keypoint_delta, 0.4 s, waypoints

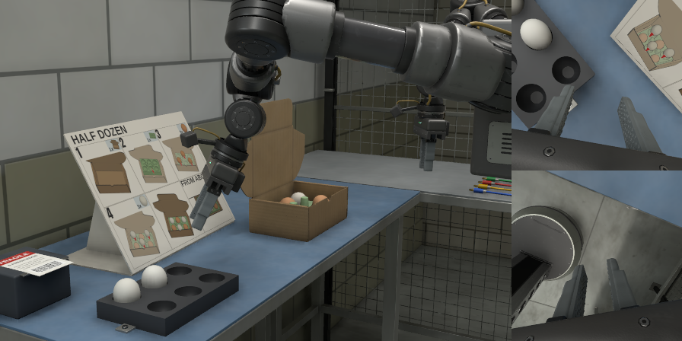R 427 328 1649, -3 100 0, -7 0 100, 25. L -110 345 1221, -44 90 -7, -14 0 99, 53. Base. Camera 1308, 0 20 98, 100 0 0

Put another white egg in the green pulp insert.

R500500500 L430511389493501476521501483 B500500500
